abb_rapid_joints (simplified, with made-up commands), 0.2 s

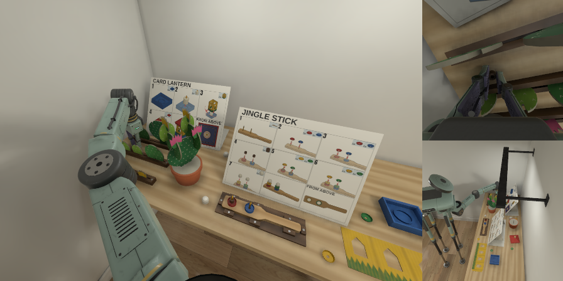R joints -47 91 81 36 -79 -91 50, 863 359 31, 8 8 -99, -62 -77 -12, 14. Torso joints 604. Base. Camera 243 0 546, 78 0 -62, 0 -100 0
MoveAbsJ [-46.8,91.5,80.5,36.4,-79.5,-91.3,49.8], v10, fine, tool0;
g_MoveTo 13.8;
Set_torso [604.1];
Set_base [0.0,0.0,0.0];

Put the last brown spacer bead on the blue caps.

MoveAbsJ [-54.4,93.6,81.0,51.5,-79.6,-88.1,41.7], v400, fine, tool0;
g_MoveTo 6.0;
